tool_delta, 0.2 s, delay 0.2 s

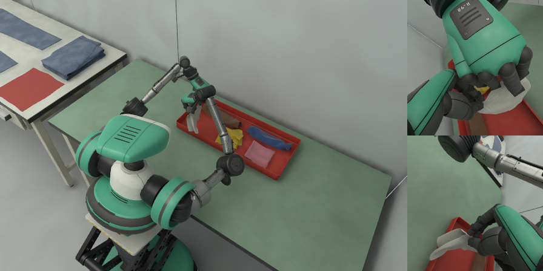R -34 1068 1084, 12 98 15, -80 0 61, 0, tips 14 38 124, 23 52 126, 7 53 125, -10 43 56, -22 42 51. L 15 1070 1150, 4 100 3, -79 2 61, 0, tips 17 -38 124, 25 -47 125, 6 -44 123, -10 -43 56, -22 -42 51. Base. Camera 1274, 2 76 65, 100 -3 0

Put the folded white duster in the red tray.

R466486510501491498499t507538478i496481490m498481489r500500500l501499501 L465487506501492498500t503462479i492519490m498514490r500500500l500500500 B500500500
